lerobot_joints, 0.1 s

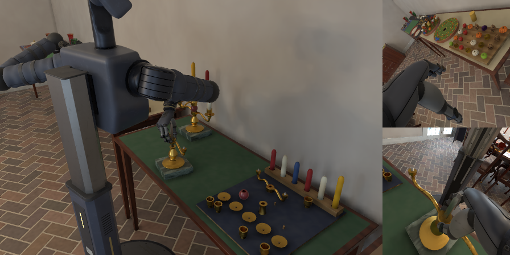R joints 68 -2 -103 72 105 -101 -101, 345 2 174, -1 -34 -94, -100 -9 4, 25, tips 15 26 124, 23 65 125, 6 67 126, -10 43 56, -22 42 51. L joints 104 141 -83 133 68 -81 42, 200 580 423, 0 0 -100, -62 -78 0, 96, tips 15 12 123, 21 -106 124, 4 -106 125, -13 -107 122, -28 -104 102. Torso joints 812. Camera -570 -929 889, 67 59 -45, 65 -76 -3
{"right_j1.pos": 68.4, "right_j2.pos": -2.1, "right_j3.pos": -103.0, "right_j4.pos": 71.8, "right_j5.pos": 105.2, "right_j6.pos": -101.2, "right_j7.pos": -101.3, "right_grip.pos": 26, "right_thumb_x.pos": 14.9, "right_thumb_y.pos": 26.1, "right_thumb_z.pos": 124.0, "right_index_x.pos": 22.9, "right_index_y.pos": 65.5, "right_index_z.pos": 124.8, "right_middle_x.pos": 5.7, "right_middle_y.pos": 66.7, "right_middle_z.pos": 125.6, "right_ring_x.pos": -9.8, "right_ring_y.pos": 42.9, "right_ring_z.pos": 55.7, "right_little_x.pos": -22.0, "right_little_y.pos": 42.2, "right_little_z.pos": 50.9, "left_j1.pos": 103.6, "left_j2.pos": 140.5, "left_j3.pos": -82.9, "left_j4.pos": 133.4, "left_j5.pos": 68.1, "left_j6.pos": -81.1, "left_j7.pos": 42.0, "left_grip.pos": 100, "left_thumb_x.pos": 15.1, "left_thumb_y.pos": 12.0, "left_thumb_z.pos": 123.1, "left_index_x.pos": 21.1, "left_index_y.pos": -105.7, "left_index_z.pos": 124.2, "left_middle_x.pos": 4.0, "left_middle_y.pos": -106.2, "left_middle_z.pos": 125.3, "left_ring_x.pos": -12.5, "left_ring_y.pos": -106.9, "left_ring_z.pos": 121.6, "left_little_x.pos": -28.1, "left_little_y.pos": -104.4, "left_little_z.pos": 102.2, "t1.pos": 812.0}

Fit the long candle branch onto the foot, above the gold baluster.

{"right_j1.pos": 65.5, "right_j2.pos": -2.1, "right_j3.pos": -101.3, "right_j4.pos": 70.2, "right_j5.pos": 101.6, "right_j6.pos": -102.0, "right_j7.pos": -102.2, "right_grip.pos": 10, "right_thumb_x.pos": 16.9, "right_thumb_y.pos": 52.4, "right_thumb_z.pos": 114.9, "right_index_x.pos": 22.0, "right_index_y.pos": 52.9, "right_index_z.pos": 121.2, "right_middle_x.pos": 5.5, "right_middle_y.pos": 50.0, "right_middle_z.pos": 118.7, "right_ring_x.pos": -9.9, "right_ring_y.pos": 43.0, "right_ring_z.pos": 55.3, "right_little_x.pos": -21.6, "right_little_y.pos": 42.2, "right_little_z.pos": 50.9, "left_j1.pos": 103.6, "left_j2.pos": 140.6, "left_j3.pos": -82.9, "left_j4.pos": 133.4, "left_j5.pos": 68.1, "left_j6.pos": -81.0, "left_j7.pos": 42.0, "left_grip.pos": 100, "left_thumb_x.pos": 15.1, "left_thumb_y.pos": 12.0, "left_thumb_z.pos": 123.1, "left_index_x.pos": 21.1, "left_index_y.pos": -105.7, "left_index_z.pos": 124.2, "left_middle_x.pos": 4.0, "left_middle_y.pos": -106.2, "left_middle_z.pos": 125.3, "left_ring_x.pos": -12.5, "left_ring_y.pos": -106.9, "left_ring_z.pos": 121.6, "left_little_x.pos": -28.1, "left_little_y.pos": -104.4, "left_little_z.pos": 102.2, "t1.pos": 812.4}
